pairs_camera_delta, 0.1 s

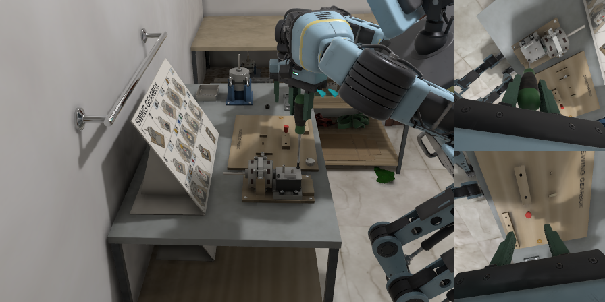R 188 -166 1435, 3 86 51, -100 -1 8, 53. L 180 -95 1121, 4 86 50, -68 -35 65, 31. Base. Camera 721, -3 -86 -51

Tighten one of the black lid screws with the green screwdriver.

R: position x=+0 y=+0 z=+0 | L: position x=-1 y=+2 z=+2 rotation rx=+1.4 ry=+25.5 rz=+14.8 grip=-31 | base forward=+0 left=+0 turn_left=+0.0
